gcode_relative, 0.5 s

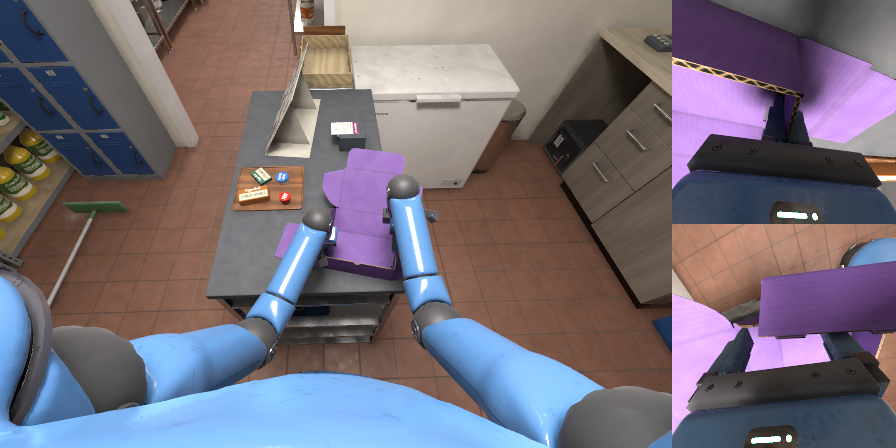R 576 -136 91, 7 -12 -99, -100 4 -7, 94. L 554 96 18, 25 0 -97, -1 100 0, 6. Base. Camera 99 7 837, 55 6 -83, 10 -99 0

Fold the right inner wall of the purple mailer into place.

T2 G91 G1 X1.2 Y-0.3 Z2.7 A0.1 B-5.6 C0.1 S0.0
